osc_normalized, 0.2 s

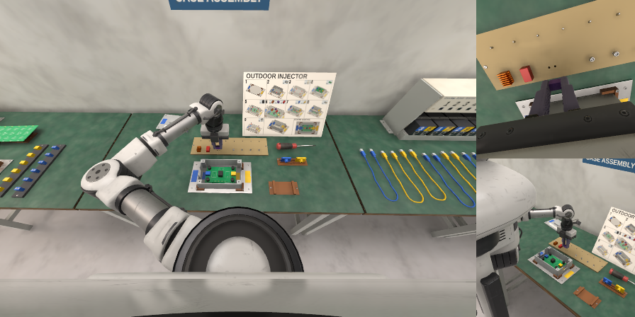R 711 95 60, 1 0 -100, -2 -100 0, 19. Base. Head 0 55. Camera 242 0 630, 57 0 -82, 0 -100 0

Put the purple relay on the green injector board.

[-0.200, -0.036, 0.121, 0.000, 0.000, 0.000, 0.77, 0.000, 0.000, 0.000, 0.000, 0.000]
